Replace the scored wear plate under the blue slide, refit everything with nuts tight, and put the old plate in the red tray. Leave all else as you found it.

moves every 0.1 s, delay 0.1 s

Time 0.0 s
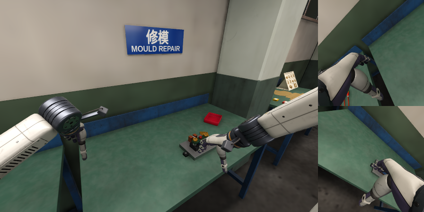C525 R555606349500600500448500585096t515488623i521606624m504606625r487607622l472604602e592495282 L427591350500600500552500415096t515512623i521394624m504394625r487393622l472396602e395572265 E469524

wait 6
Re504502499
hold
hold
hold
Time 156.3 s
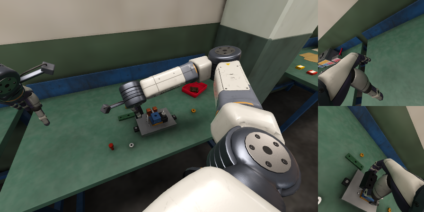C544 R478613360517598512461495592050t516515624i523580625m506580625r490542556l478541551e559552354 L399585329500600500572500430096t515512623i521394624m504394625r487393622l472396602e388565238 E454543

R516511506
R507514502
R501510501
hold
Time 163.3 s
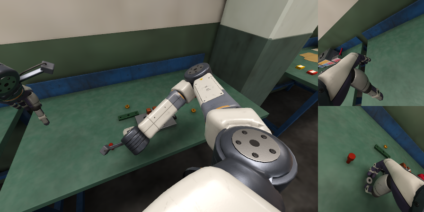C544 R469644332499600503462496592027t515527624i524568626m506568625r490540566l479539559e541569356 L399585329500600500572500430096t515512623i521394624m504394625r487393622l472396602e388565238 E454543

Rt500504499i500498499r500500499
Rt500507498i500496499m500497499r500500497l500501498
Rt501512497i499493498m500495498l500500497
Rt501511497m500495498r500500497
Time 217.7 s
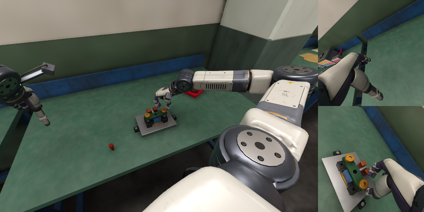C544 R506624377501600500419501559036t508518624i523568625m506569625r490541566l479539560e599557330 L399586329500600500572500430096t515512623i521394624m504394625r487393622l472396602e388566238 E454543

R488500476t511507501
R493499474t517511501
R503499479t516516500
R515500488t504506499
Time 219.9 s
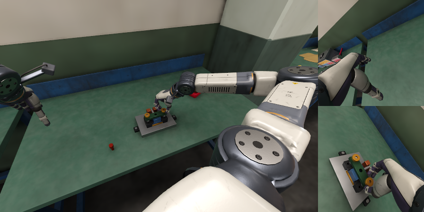C544 R507624373500600500419500559032t515523624i524570625m506570626r490541566l479539560e601556328 L399586329500600500572500430096t515512623i521394624m504394625r487393622l472396602e388566238 E454543

R489500485500500501500t502505500
R501500484t502506500
R514500488t501502500e513500486
R523500496e516500482
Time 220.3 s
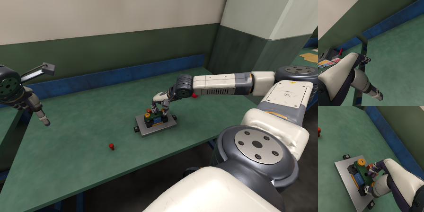C544 R505624367500600500419500559031t515524625i524570625m506570626r490541566l479539560e601556329 L399586329500600500572500430096t515512623i521394624m504394625r487393622l472396602e389566238 E454543

R525500504e514500483
R522501513t499499500e510499488
R520502520m498490497e505500493
R515503523i499498500m498485496
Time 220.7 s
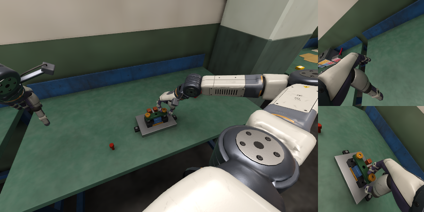C544 R512623370499600501419499558039t515524625i526574626m507581628r490541566l479539560e606556323 L399586329500600500572500430096t515512623i521394624m504394625r487393622l472396602e389566238 E454543

R508503523i497491499m499486496
R495502518i497487499m500496499
R483500512i499492499m500501501
R476499504i500499500m500504502
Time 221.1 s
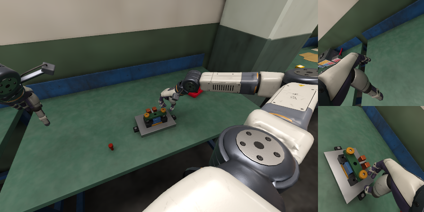C544 R512624377499600500419499559029t515524625i523568625m506566624r490541566l479539560e603556325 L399585329500600500572500430096t515512623i521394624m504394625r487393622l472396602e387566238 E454543

R475500497i500502500m500503501
R479500488
R483500481t505504500i500502500
R488500476t511508500
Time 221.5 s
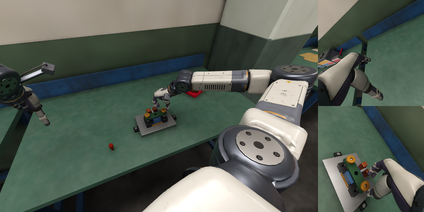C544 R505624377500600500419500559037t505518624i523569625m506570625r490541566l479539560e598557331 L399585329500600500572500430096t515512623i521394624m504394625r487393622l472396602e388566238 E454543

R494499474t518511500
R503499478t518517499
R515501487t506507499
R524501497t498500500
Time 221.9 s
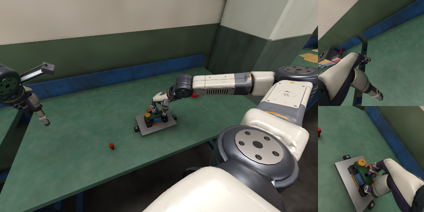C544 R504624367500600501419500559028t519527624i523570625m506570625r490541566l479539560e601557330 L399586329500600500572500430096t515512623i521394624m504394625r487393622l472396602e389566238 E454543

R527501505t495497501
R523500512t496497501e510500488
R520502520m498490498e506501493
R514503523m498484497e500502501
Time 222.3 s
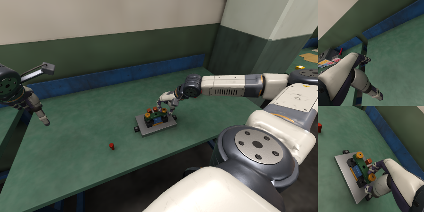C544 R512623370499600501419499558039t515524624i525575626m507581627r490541566l479539560e606556323 L399586329500600500572500430096t515512623i521394624m504394625r487393622l472396602e389566238 E454543

R508503523i498490499m499486497
R496502518i498488499m500497499
R483499512i499492499m500502500
R475499504i500499500m501504501
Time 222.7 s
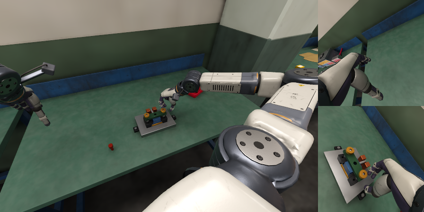C544 R512624378499600500419500559029t515524625i523568625m506566624r490541566l479539560e603556325 L399585329500600500572500430096t515512623i521394624m504394625r487393622l472396602e387566238 E454543

R475500496i500502500
R480500488
R483500481
R488500475t511506500
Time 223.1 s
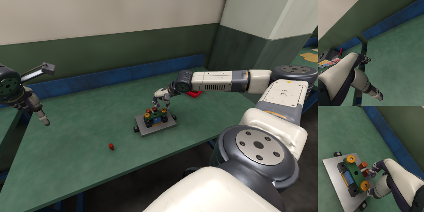C544 R504624376500600501419500559036t503518624i523569625m507570625r490541566l479539560e598557331 L399585329500600500572500430096t515512623i521394624m504394625r487393622l472396602e388566238 E454543

R493499473t518510500
R503499479t518516499
R515501488t505507499
R524501497t498500500
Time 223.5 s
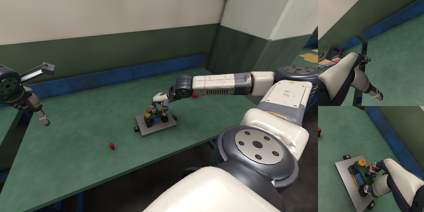C544 R505624368500600501419500559028t519526624i523569625m507570625r490541566l479539560e601557330 L399586329500600500572500430096t515512623i521394624m504394625r487393622l472396602e389566238 E454543

R526500504t495497501
R523500512e510500488
R520502520m498490498e507501492
R514502524m497484497e500502500
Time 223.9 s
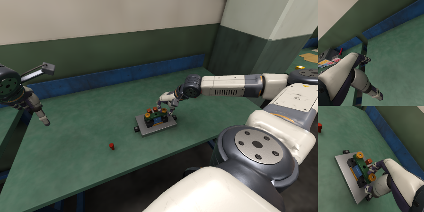C544 R512624369499600500419499558039t515524624i525574626m509582628r490541566l479539560e606556323 L399586329500600500572500430096t515512623i521394624m504394625r487393622l472396602e389566238 E454543

R509502525i498492499m497484496
R497502520i497488499m499494498
R485500512m500501500
R478499500i500499500m501504501
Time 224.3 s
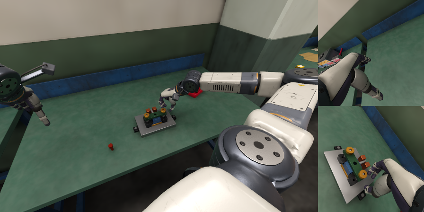C544 R512625378499600500419500559028t515524625i523568625m505566624r490541566l479539560e603556325 L399585329500600500572500430096t515512623i521394624m504394625r487393622l472396602e387566238 E454543

R481500489t500505500i500496500m501498501
R493500485
R503500485t504502500i500496500
R504501489t507504500i500501500m500501500
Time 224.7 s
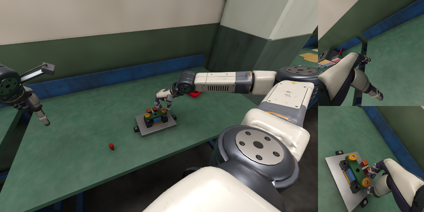C544 R507624374500600500419500559025t508525624i523564625m507565625r490541566l479539560e600557328 L399586329500600500572500430096t515512623i521394624m504394625r487393622l472396602e388566238 E454543

R501500494t506510498i500498499m500498499r500500499l500500499
Rt503518495i499493498m499494498r500500497l500500497
Rt502514496i499494498m499495498l501500497
Rt503516496i499493498m500494498r500500497
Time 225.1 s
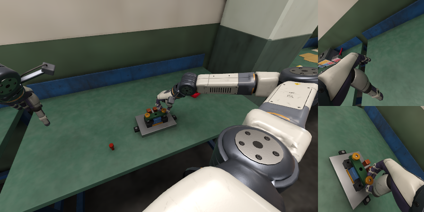C544 R508625372500600500419500559021t513528624i523564625m506564625r490541564l478539558e602556327 L399586329500600500572500430096t515512623i521394624m504394625r487393622l472396602e388566238 E454543

R499500500500507500500t503519494i499491497m500493497r500500497l501501498
R499500500500518499500t503519494l501500498
R499500500500526500500t504522493i498489497m499491497r500500497l500500498
R499500501500529500500t506524492i498488497m499490496r500500497l500500498
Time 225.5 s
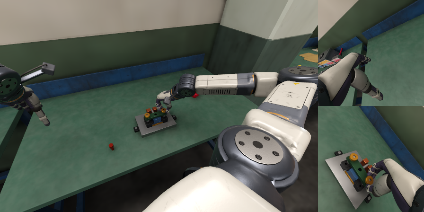C544 R508625372500600500430500571020t511529624i524564625m506564624r490540561l479540555e602556328 L399586329500600500572500430096t515512623i521394624m504394625r487393622l472396602e388566238 E454543

R500499501500529500500t508527490i498488496m499488495l500500498
R500499501500529500500t510527490i498488496m500488495r500501497l500501498
R500499501500525500500l500501498
R500499501500518500500t512527490
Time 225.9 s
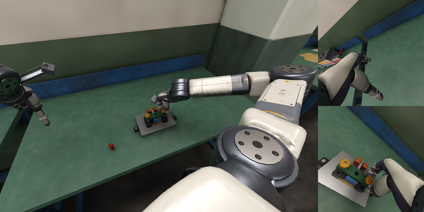C544 R508625372500600500463500593019t509530623i524563625m506563624r490541558l479540553e598557331 L399586329500600500572500430096t515512623i521394624m504394625r487393622l472396602e388566238 E454543

R500499501500513500500
R500499501500511499500r500501499l500501499
R500499501500510499500
R500499501500510500500t513527490i497488496
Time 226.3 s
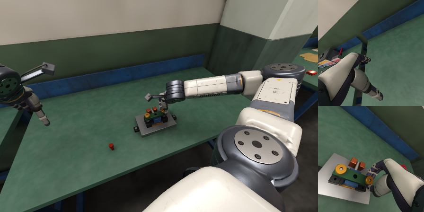C544 R508625372500600500481500598019t509530623i524562625m506563624r490542557l478541551e594558335 L399585329500600500572500430096t515512623i521394624m504394625r487393622l472396602e388566238 E454543

R500500500500500500500t514527490r499501499
hold
Rt515528490
hold
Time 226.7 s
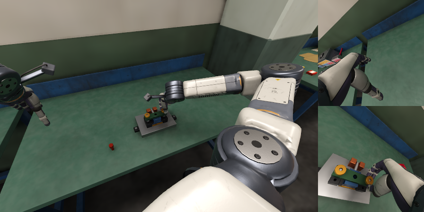C544 R508625372500600500482500598019t510530624i524563625m506563624r490543556l478542551e594558336 L399585329500600500572500430096t515512623i521394624m504394625r487393622l472396602e388566238 E454543

hold
Rt514526490
Rt507513497i499494498m500494498
Rt499500500i500501500m500501500
Rt500498500i500503500m500502500
Rt500496500i500504500m500504500
Rt503492500i500508500m500508500r500499502l500499502
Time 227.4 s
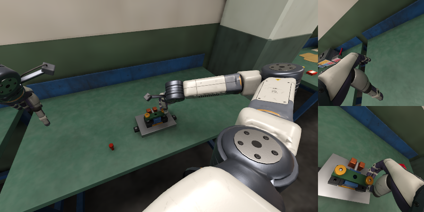C544 R508625372500600500482500598022t509528624i524564625m506565625r490543556l478542551e594558336 L399586329500600500572500430096t515512623i521394624m504394625r487393622l472396602e388566238 E454543

Rt505493500r500499504l501498503
Rt504496500i499504500m500504500r501497505l501498506
Rt504501500i499500500m500500501r500499506l501498507
R500494500t502506500m500499500r500499506
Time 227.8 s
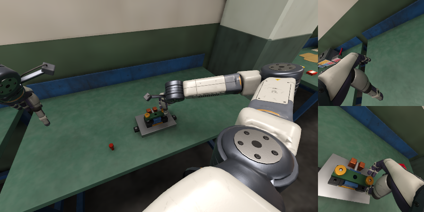C544 R508625372500600500482500598037t513520624i524572625m506573625r490541560l478540554e594558336 L399586329500600500572500430096t515512623i521394624m504394625r487393622l472396602e388566238 E454543

R500486500t502511499i499496500m500496499r500500503l500500501
R497475498t501504500i500499500m500498499r500500502l500500501
R492466494500499500500t500497500m500500501r500500501
R481464486t499494501i501502500m500501501
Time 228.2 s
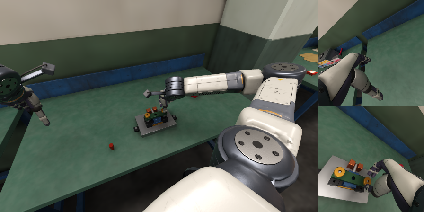C544 R508619372500600500483500598026t516529623i523569625m506570624r490540565l478539558e594557335 L399586329500600500572500430096t515512623i521394624m504394625r487393622l472396602e388566238 E454543

R469472477501498500500r500500501
R459482471
R454490468500498500500
R453497467500498500500e445499531
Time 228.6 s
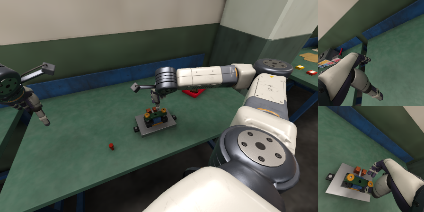C544 R496607364500600501480499598033t515523624i524571625m506571625r490540566l478539560e585557342 L399585329500600500572500430096t515512623i521394624m504394625r487393622l472396602e388566238 E454543

R453502467500498500500e439499527
R453507467501498500500e438500524
R454511467501498500500
R455514468
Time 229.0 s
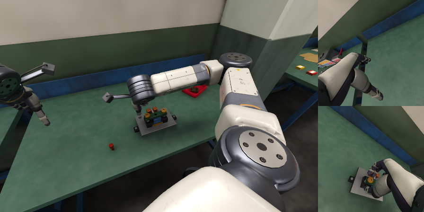C544 R477607350500600502478498597034t515523624i524571625m506571625r490540566l478539560e561557354 L399586329500600500572500430096t515512623i521394624m504394625r487393622l472396602e388566238 E454543

R456517469500498500500
R458522469e438511501
R460527470500498501500
R465531475501498501500
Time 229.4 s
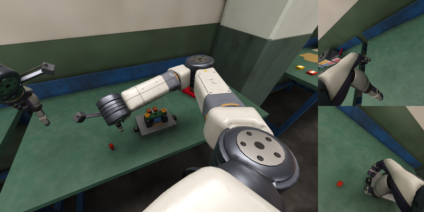C544 R461613339500600503475497597034t515523624i524571625m506571625r490540566l478539560e535561357 L399585329500600500572500430096t515512623i521394624m504394625r487393622l472396602e388566238 E454543

R473535481
R484532488500498500500
R493525495
R499514499
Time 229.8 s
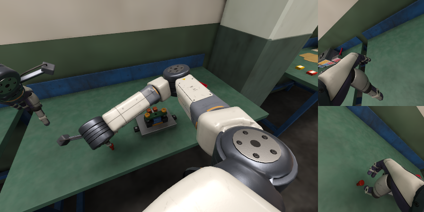C544 R447628329500600503473497596034t515523624i524571625m506571625r490540566l478539560e519569354 L399585329500600500572500430096t515512623i521394624m504394625r487393622l472396602e388566238 E454543

R501506500
hold
hold
hold
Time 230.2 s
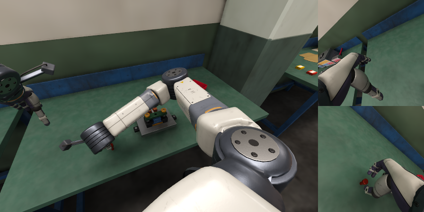C544 R447632329499600503472497596034t515523624i524571625m506571625r490540566l478539560e518571354 L399585329500600500572500430096t515512623i521394624m504394625r487393622l472396602e388566238 E454543

hold
hold
R500499500
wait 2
R500501500
R501509500e499501499
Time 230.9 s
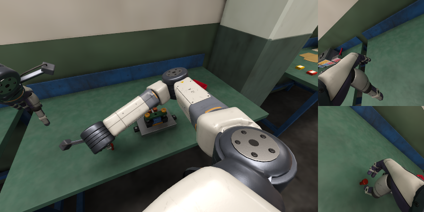C544 R447631329499600503472497596034t515523624i524571625m506571625r490540566l478539560e519571354 L399585329500600500572500430096t515512623i521394624m504394625r487393622l472396602e388566238 E454543

R501517500t500506500i500496500m500495500
R500516500501500501500
R499511499
R500505500500500500500i499500500
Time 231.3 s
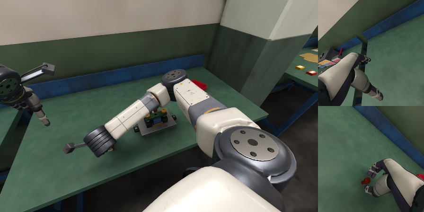C544 R447637329499600504472496596027t515526624i524568625m506567625r490540566l478539560e518573353 L399586329500600500572500430096t515512623i521394624m504394625r487393622l472396602e388566238 E454543

Rt501507499i499498500m500497499r500500499l501500499
Rt500502499i500499500m500498499r500501500l501500500
Rt501507498i500496500m500496499r500501498l500500498
Rt500502500i500496500m500496500r500500501l500500501
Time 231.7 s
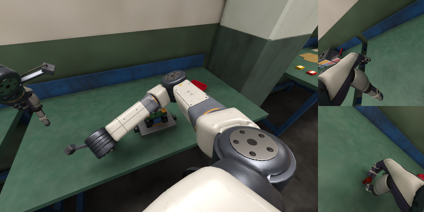C544 R447638328499600504472496596019t515532624i523566625m506564625r490540566l479539559e518574353 L399586329500600500572500430096t515512623i521394624m504394625r487393622l472396602e388566238 E454543

Rt500501501
Rt499496501i500501500m500501501
Rt500504499i500499500m500500499r500500499l500500499
Rt501512496i499495498m500497498r500500497l501500497
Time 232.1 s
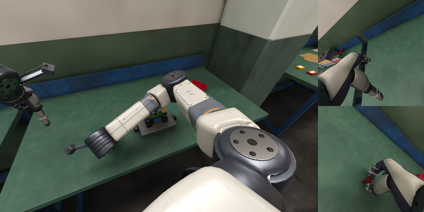C544 R447638329499600504472496596016t515532624i523563625m506561625r490540566l479539560e518574353 L399586329500600500572500430096t515512623i521394624m504394625r487393622l472396602e388566238 E454543

Rt502517495i499491498m499492497
Rr500500497l501501497
Rt501513496i499491498r500500497l501500497
Rr500500497
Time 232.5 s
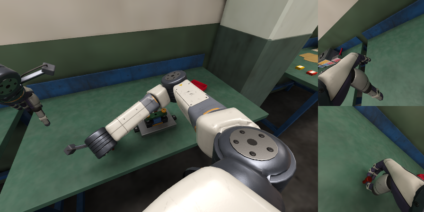C544 R447638329499600504472496596012t515535623i524563625m506560624r490540564l479539557e518574353 L399586329500600500572500430096t515512623i521394624m504394625r487393622l472396602e388566238 E454543

Rr500500497l500500498
Rr500500497l500500498
R500496500
R500488500r500501497l500501498
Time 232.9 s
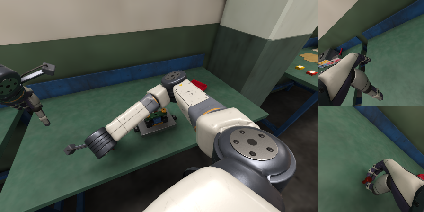C544 R447638329499600504472496596012t515535624i524563625m505560624r490540559l479539554e518574353 L399586329500600500572500430096t515512623i521394624m504394625r487393622l472396602e388566238 E454543

R505477504500499500500
R514467511e521479508
R525462518500498500500e537475510
R532463524500498500500r499501499l500501499e548476508
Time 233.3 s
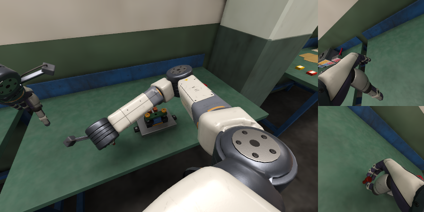C544 R451627332499600504471496596012t515535624i524563625m505560624r491541557l479540552e523569355 L399586329500600500572500430096t515512623i521394624m504394625r487393622l472396602e388566238 E454543

R537467528500498500500e556478504
R539471530500498500500e563481500
R540474531500498500500i498491497r500502499e565485494
R541477532500498500500e566488488
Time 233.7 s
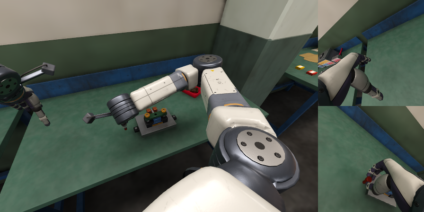C544 R466614343498600504468496595012t515535624i524563625m505560624r490542556l478541551e545560357 L399586329500600500572500430096t515512623i521394624m504394625r487393622l472396602e388566238 E454543

R542481532500498500500e565491483
R543485532500498500500e563495476
R543490533500498500500
R543497534500498499500
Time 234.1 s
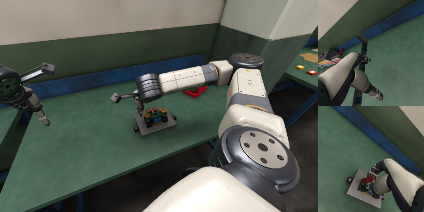C544 R483607356498600503466496594012t515535624i523563625m505559624r490543556l478541551e572556350 L399586329500600500572500430096t515512623i521394624m504394625r487393622l472396602e388566238 E454543

R537507529501498500500
R527519521
R515524512500499500500
R506522505
